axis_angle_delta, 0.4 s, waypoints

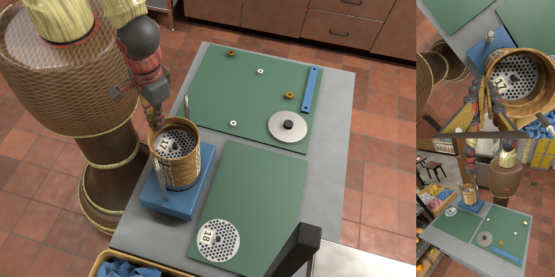R 269 -329 246, 1 0 -100, 52 -86 0, 2. Base. Camera 329 -854 959, 7 54 -84, 99 -14 0

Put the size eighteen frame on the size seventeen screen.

position: 0.0 0.1 1.6; gripper: 0.0
base: 0.0 0.0 0.0
